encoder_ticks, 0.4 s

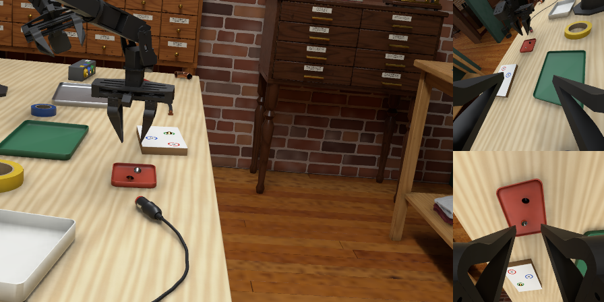R joints 34 20 91 3 65 -42, 433 -210 84, 4 9 -100, -96 27 -2, 33. L joints 41 -13 132 81 25 59, 315 139 190, 31 -81 -49, -91 -11 -39, 66. Camera 283 -1349 422, 27 92 -29, 96 -25 10
2430,2270,3081,2084,2786,1570,33,2513,1898,3546,2965,2328,2716,66

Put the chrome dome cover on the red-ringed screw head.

2432,2316,3048,2094,2790,1473,22,2513,1898,3546,2965,2328,2716,66
